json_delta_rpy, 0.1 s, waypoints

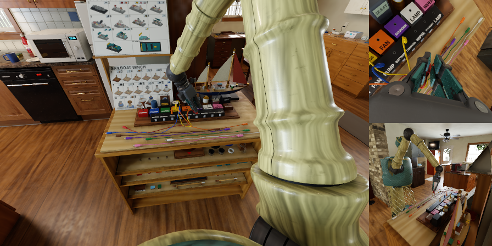R 701 -443 159, -13 -45 -88, -98 -5 17, 11. Base. Head -29 39. Camera 124 -43 620, 67 -38 -64, -49 -87 0

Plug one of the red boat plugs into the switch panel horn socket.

{"arm": {"position": {"x": 43.1, "y": 56.0, "z": 30.0}, "rotation": {"roll": 16.1, "pitch": 0.6, "yaw": 6.4}, "grip": 0.00}, "head": {"pan": -0.3, "tilt": -0.5}}
